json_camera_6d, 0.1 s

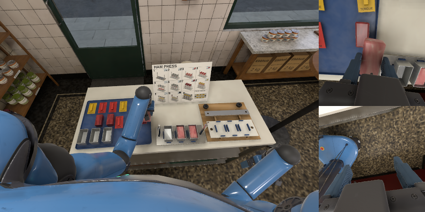R 490 309 708, 0 55 84, 100 -4 3, 94. L -76 43 842, 0 45 89, 100 4 -2, 45. Base. Camera 1744, 0 -55 -84
{"right": {"position": [0.490, 0.309, 0.708], "rotation": [-0.047, -0.837, 0.545, 0.999, -0.038, 0.027], "gripper": 0.094}, "left": {"position": [-0.076, 0.043, 0.842], "rotation": [0.046, -0.890, 0.454, 0.999, 0.042, -0.018], "gripper": 0.045}, "base": [0.000, 0.000, 0.000]}

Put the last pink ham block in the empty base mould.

{"right": {"position": [0.490, 0.309, 0.708], "rotation": [-0.047, -0.837, 0.545, 0.999, -0.038, 0.028], "gripper": 0.094}, "left": {"position": [-0.021, 0.049, 0.840], "rotation": [0.019, -0.891, 0.454, 1.000, 0.015, -0.011], "gripper": 0.034}, "base": [0.000, 0.000, 0.000]}
